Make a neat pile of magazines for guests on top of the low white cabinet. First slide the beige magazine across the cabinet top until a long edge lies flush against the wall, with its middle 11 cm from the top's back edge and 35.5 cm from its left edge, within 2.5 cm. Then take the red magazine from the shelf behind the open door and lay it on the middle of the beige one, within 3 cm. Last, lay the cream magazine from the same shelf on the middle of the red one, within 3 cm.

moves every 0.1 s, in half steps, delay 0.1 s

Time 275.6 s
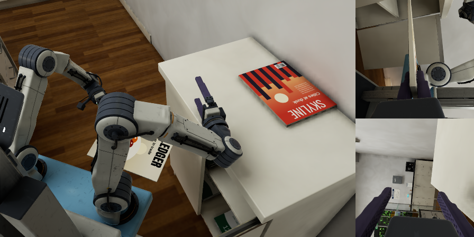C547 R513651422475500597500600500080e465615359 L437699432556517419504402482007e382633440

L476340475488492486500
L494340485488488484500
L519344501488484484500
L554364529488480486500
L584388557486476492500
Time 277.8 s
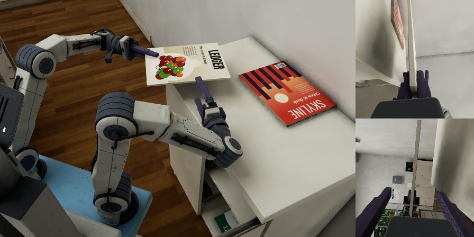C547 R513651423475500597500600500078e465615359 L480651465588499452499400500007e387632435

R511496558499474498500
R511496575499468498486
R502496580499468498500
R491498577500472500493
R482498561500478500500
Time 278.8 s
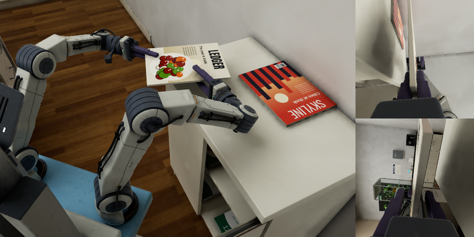C547 R511650443449501586501600499036e479620368 L480651465588499452499400501007e387632435

hold
hold
hold
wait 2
L500498500500500500540
L500498500500500500540
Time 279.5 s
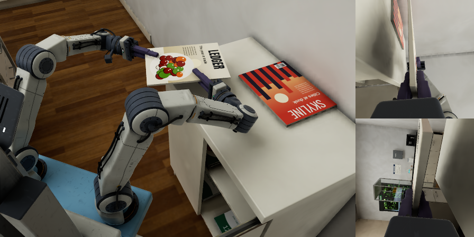C547 R511650443449501586501600499007e479620368 L480651465588499452499400501007e387632435

L500500500500500500540
R500496500 L500502500500500500537
hold
hold
R508498498503504501500 L489500504
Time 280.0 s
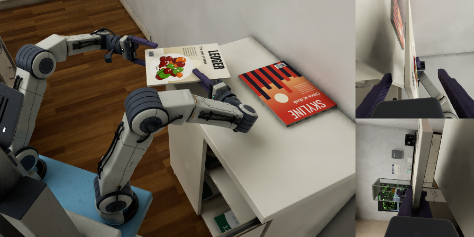C547 R511651443449502586502600498007e479620368 L480650465588499452499400500080e387632435

R519498493501510502500 L469500511
R538496485499520503500 L438500520
R557496479498530504500 L402502527
R574496473496540505500 L378508520
R585496471494546506500 L363516503
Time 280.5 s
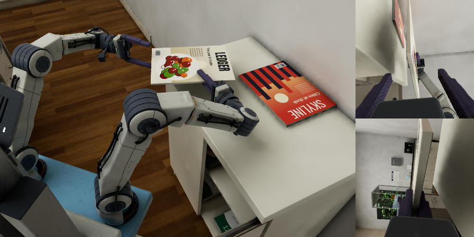C547 R518650441461503592500600497007e477619365 L468651468588499452499400500080e381630435

R591496470494548506500 L368520484
R594498471494550506500 L382520476
R597498472494550506500 L407518475
R595498473494552506500 L431514480
R596498474494552506500 L455510487
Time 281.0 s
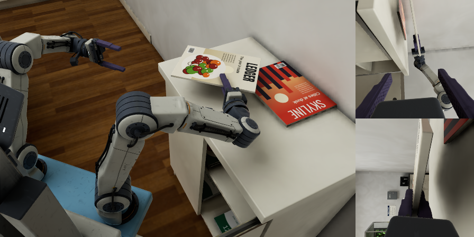C547 R538650435496508600494599492007e473617361 L444655466588499453499400500080e370625431

R594500478493552504500 L475504493
R596502481493552504500
R597504483493550504500
R597506483494550506500
R596508486493550504500
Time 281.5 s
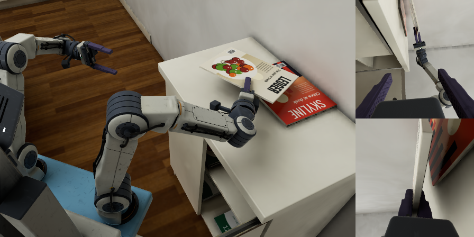C547 R558651430533515593487599489007e469616361 L439655464588499452499400500080e369624430

R591508489495548503500
R581508492495542503500
R566508494497534502500
R552506498498526501500
R534502499498518501500
